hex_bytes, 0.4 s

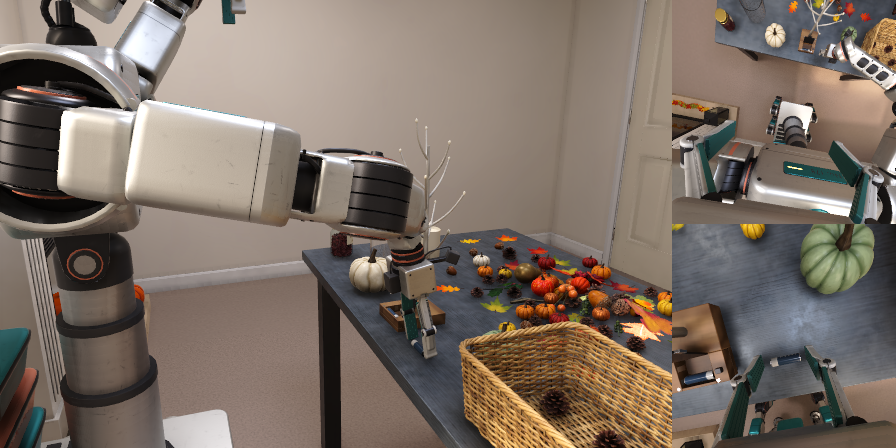R 167 503 932, 17 98 5, 30 -1 -95, 70. L -196 -124 1042, 0 100 0, 30 0 -95, 144. Camera 528, 0 27 96, 100 1 0

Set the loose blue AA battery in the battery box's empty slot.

80080080080D816803BA4800800800800800800000
